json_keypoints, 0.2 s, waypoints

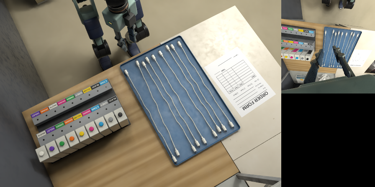R 423 -70 316, 19 3 -98, -40 92 -5, 40. Base. Camera 827 -225 1160, -23 12 -96, 45 89 0
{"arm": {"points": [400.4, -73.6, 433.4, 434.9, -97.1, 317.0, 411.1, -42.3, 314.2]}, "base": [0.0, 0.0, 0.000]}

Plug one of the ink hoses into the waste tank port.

{"arm": {"points": [418.9, -77.6, 425.4, 464.0, -94.3, 312.0, 434.7, -47.1, 307.1]}, "base": [0.0, 0.1, 0.000]}
